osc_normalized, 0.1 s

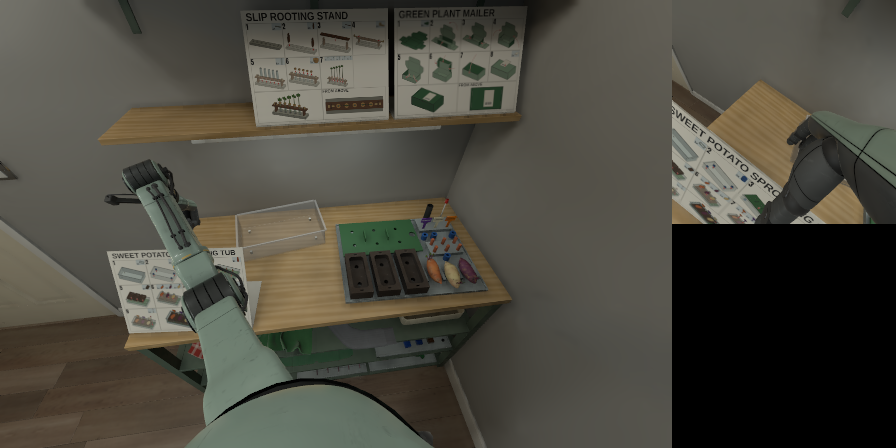R 752 296 296, -29 12 -95, 94 -13 -31, 82, tips 20 -13 147, 19 124 149, 8 53 90, -14 49 79. Base. Camera 108 -22 898, 68 -19 -71, -27 -96 0

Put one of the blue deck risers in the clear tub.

[0.005, -0.032, 0.002, 0.005, -0.009, -0.007, -0.41, 0.000, 0.022, 0.003, 0.000, 0.000, 0.000, 0.000, 0.000, 0.000, 0.000, 0.000, 0.000, 0.000, 0.000, 0.000]
